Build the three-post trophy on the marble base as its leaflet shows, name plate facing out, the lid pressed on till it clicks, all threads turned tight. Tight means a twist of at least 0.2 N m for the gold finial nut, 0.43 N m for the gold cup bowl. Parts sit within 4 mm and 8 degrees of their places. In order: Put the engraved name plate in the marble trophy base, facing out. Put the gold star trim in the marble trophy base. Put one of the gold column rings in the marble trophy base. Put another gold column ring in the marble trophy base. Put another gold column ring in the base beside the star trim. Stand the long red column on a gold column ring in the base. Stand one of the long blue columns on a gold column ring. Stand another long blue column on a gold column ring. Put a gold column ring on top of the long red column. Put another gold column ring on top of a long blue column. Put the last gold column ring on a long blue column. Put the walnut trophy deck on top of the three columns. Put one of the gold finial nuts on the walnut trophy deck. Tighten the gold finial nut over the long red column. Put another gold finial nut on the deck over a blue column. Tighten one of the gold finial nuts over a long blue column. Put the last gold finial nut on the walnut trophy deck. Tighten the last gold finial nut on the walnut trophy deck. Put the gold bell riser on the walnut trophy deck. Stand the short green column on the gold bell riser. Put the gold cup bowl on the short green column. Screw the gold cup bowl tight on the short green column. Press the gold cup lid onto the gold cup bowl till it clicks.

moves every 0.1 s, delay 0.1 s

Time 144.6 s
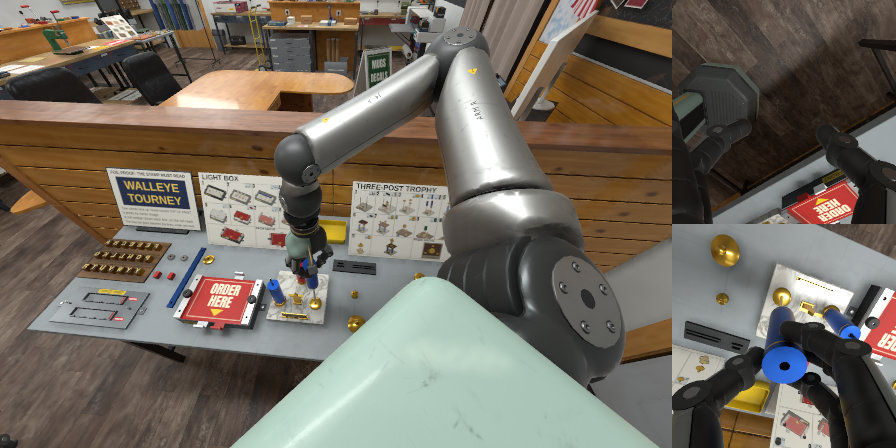C549 R483626327498600499405498469029t500476644i523506646m500523647r477504645e546526355 L360639236500600500434500575055t500537645i523405636m500464647r477405636e370544167

R502502499
hold
hold
hold
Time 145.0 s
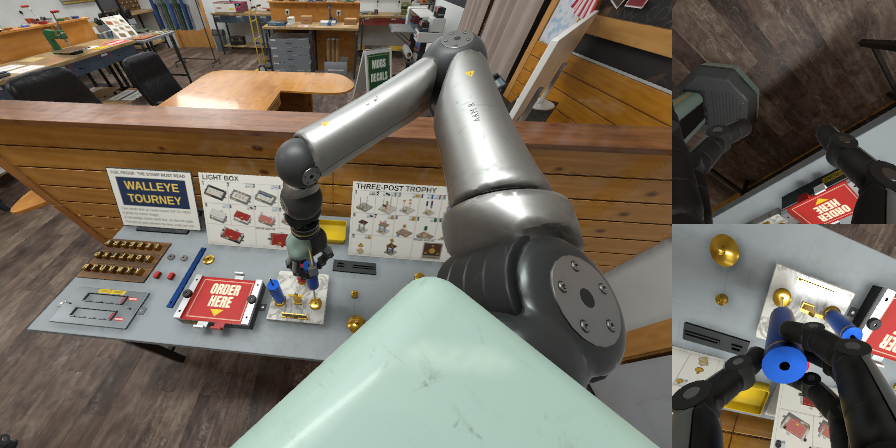C549 R484627327498600499405497469029t500476644i523506646m500523647r477504645e546526355 L360639236500600500434500575055t500537645i523405636m500464647r477405636e370544167

R501510500e495502501
R501522500
R502529500
R501532500
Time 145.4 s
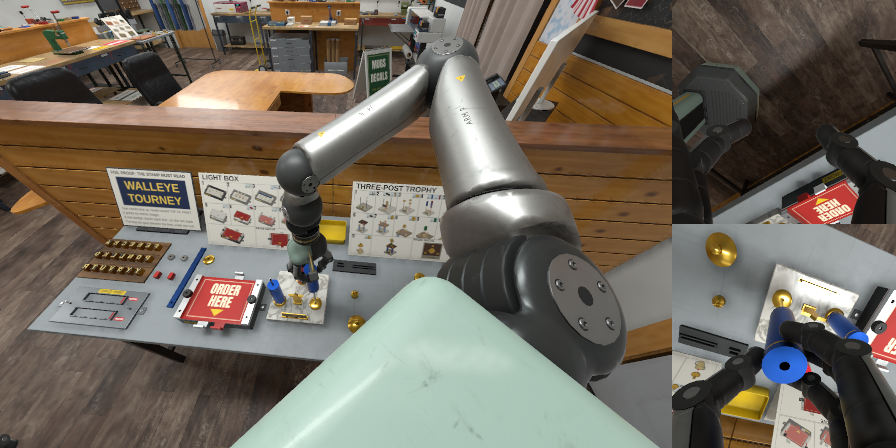C549 R483635327498600499405498469029t500476644i523506646m500523647r477504645e543531357 L360639236500600500434500575055t500537645i523405636m500464647r477405636e370544168

R501533500t500511497m500487496r500501501
R502533500
R502532500
R501532500
